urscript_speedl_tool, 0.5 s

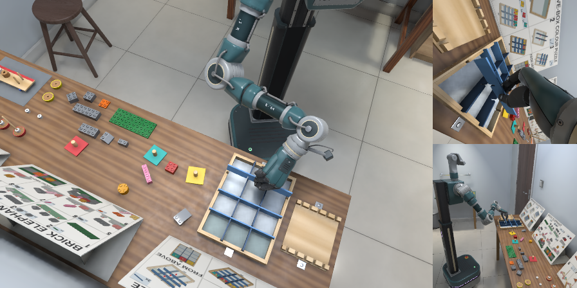R 159 828 314, -51 85 14, -28 -1 -96, 0, tips 16 40 125, 23 55 125, 8 52 125, -10 43 56, -22 41 51. Base. Camera 901, 3 89 46, 100 -3 0

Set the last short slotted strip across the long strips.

speedl(in_tool([0.011, -0.001, 0.019, 0.04, -0.01, -0.01]), a=5)
rq_move(255)
set_thumb([0.000, 0.000, 0.000])
set_index([0.000, 0.000, 0.000])
set_middle([0.000, 0.000, 0.000])
set_ring([0.000, 0.000, 0.000])
set_little([0.000, 0.000, 0.000])
set_base([0.000, 0.000, 0.000])
